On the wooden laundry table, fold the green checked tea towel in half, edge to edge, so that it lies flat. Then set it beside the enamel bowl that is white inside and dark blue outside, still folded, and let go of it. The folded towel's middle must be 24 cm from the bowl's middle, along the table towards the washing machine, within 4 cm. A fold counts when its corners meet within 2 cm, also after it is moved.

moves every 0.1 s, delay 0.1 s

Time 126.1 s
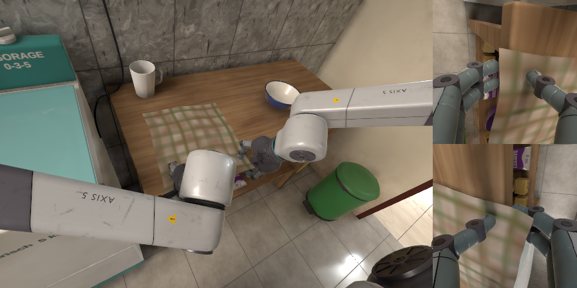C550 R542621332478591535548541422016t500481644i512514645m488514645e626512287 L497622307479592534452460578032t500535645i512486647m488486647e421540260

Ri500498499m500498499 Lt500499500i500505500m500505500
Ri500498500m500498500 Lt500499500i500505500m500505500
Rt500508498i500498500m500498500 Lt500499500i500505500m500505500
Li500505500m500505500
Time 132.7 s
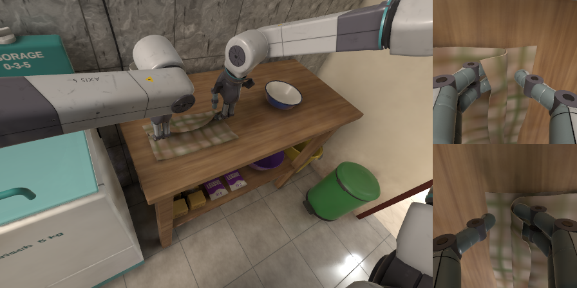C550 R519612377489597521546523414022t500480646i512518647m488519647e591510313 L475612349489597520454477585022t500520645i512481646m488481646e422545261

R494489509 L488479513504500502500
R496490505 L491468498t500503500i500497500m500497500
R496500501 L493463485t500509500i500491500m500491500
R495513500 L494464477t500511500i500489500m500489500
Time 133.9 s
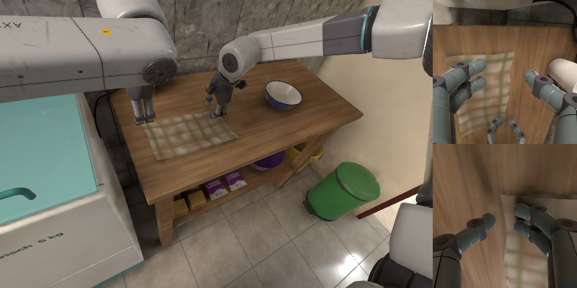C550 R515617382486595526545530416022t500480646i512518647m488518647e588513316 L467589342486596526454470584045t500532645i512470647m488470647e411532254

Rm500501500
hold
R501499499
R505500503
R510500507
R518499512
R524500517
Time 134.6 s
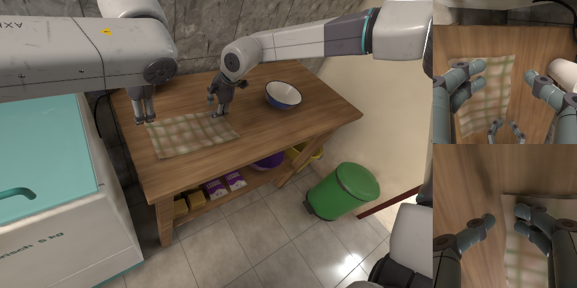C550 R517617384486595526545530416022t500480646i512518646m488518646e590514317 L467589342486596526454470584045t500532645i512470647m488470647e412532254

R530500523
R534500526i500502501
R537500528
R537500528m500502501
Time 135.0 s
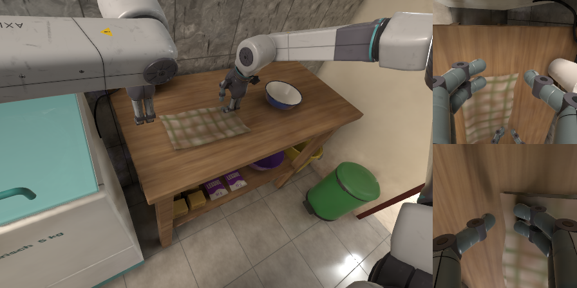C550 R528617394486595526545530416021t500480646i512518646m488518646e596519316 L467589342486596526454470584045t500532645i512470647m488470647e412532254

R537500528i500503501
R537500528
R532500524
R526500519i500504501
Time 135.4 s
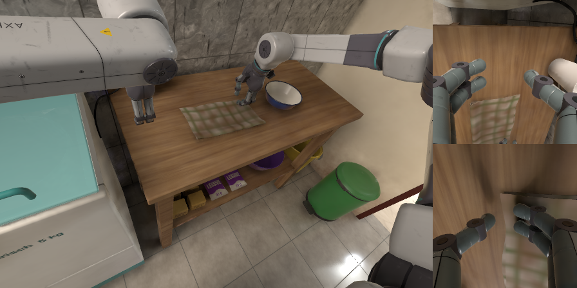C550 R544617406486596526545530416021t500480646i512518646m488518646e600525317 L467589342486596526454470584045t500532645i512470647m488470647e411532254

R519500513m500503501
R513499509
R506499504
R502500500
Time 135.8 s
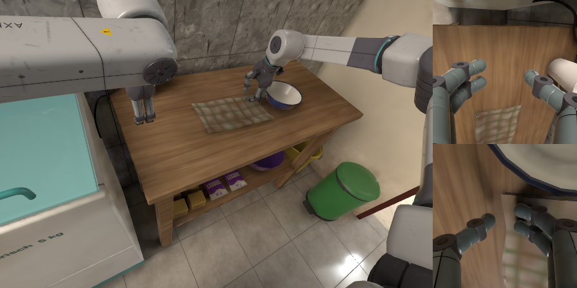C550 R552617413486596526545530416022t500480646i512519646m488519646e601528317 L467589342486596526454470584045t500532645i512470647m488470647e411532254

hold
Ri500503502m500503502
R500497498
R500491498
R500484498t500498500i500504501m500504501
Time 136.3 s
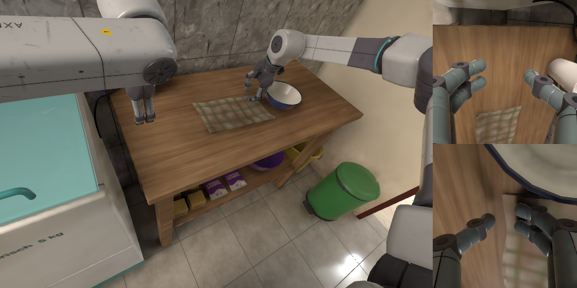C550 R553617413486595526545530416023t500480646i512520647m488519647e601528317 L467589342486596526454470584045t500532645i512470647m488470647e411532254

R500471496t500492499i500508499m500508499
R501461494t500487500i500511499m500511499
R504456490t500484500i500514499m500515499
R507455487t500488500
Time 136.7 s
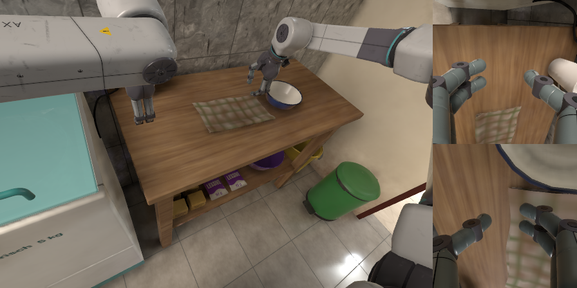C550 R553607412486595527545530416037t500473645i512527647m488527647e603524314 L467589342486596526454470584045t500532645i512470647m488470647e411532253

R509457483
R511461480
R510471481
R508480484
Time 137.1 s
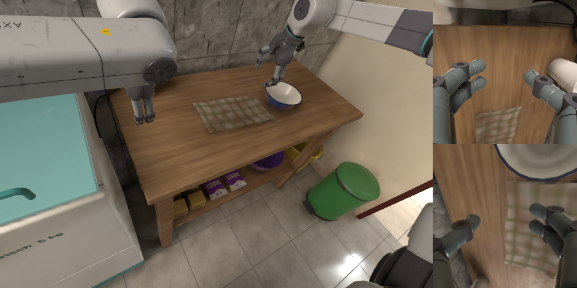C550 R557590406486595527545530416059t500461646i512537647m488538647e610519308 L467589342486596526454470584045t500532645i512470647m488470647e411532254

R504490490
hold
hold
hold
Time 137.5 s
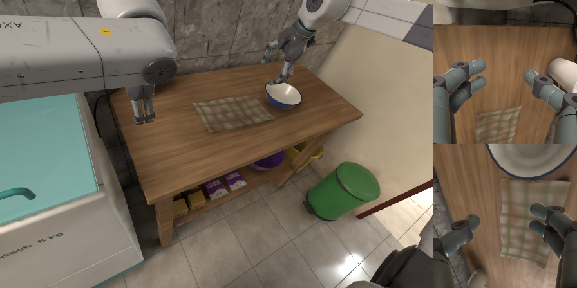C550 R559585402486595527545530416060t500461646i512538647m488538647e614518304 L467589342486596526454470584045t500532645i512470647m488470647e411532254

hold
hold
hold
R500497498
hold
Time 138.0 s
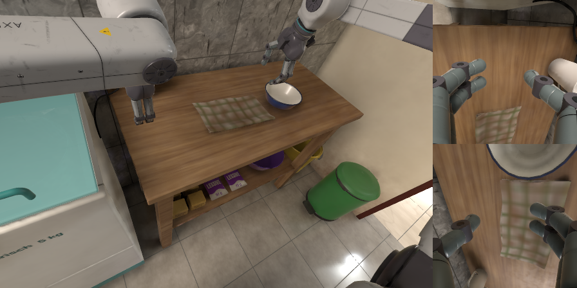C550 R559585402486595526545530416060t500461646i512538647m488538647e614518304 L467589342486596526454470584045t500532645i512470647m488470647e411532254

hold
hold
hold
hold
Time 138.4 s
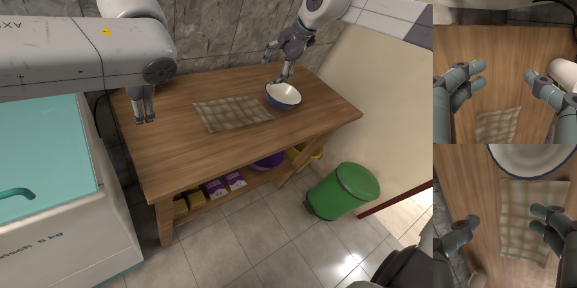C550 R559585402486595526545530416060t500461646i512538647m488538647e614518304 L467589342486596526454470584045t500532645i512470647m488470647e411532254

hold
hold
hold
hold
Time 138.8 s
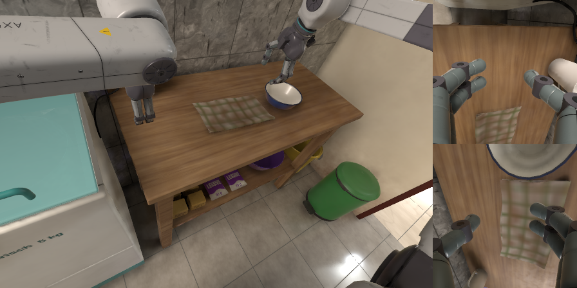C550 R559585402486595526545530416060t500461646i512538647m488538647e614518304 L467589342486596526454470584045t500532645i512470647m488470647e411532254

done
